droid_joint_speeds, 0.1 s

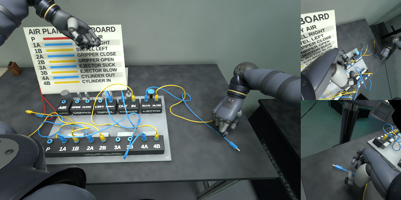R joints 89 12 -110 58 -51 102 79, 489 -110 33, -17 -33 -93, -88 47 0, 13, tips 17 27 106, 17 67 108, 6 43 74, -10 40 66, -22 39 60. L joints 64 82 -42 83 -54 94 -137, 444 402 276, -35 -82 -44, -81 3 58, 13, tips 17 -27 107, 17 -67 107, 7 -43 74, -10 -40 66, -21 -39 60. Torso joints 676. Base. Head 26 49. Camera 120 34 523, 59 29 -75, 44 -90 0

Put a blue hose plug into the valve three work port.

[-0.01, 0.09, -0.01, 0.12, -0.02, -0.05, 0.01, 0.86, 0.000, 0.000, 0.000, 0.000, 0.000, 0.000, 0.000, 0.000, 0.000, 0.000, 0.000, 0.000, 0.000, 0.000, 0.000, 0.00, 0.00, 0.00, 0.00, 0.00, 0.00, 0.00, 0.86, 0.000, 0.000, 0.000, 0.000, 0.000, 0.000, 0.000, 0.000, 0.000, 0.000, 0.000, 0.000, 0.000, 0.000, 0.000, 0.000, 0.000, 0.000, 0.00, 0.00, 0.00]
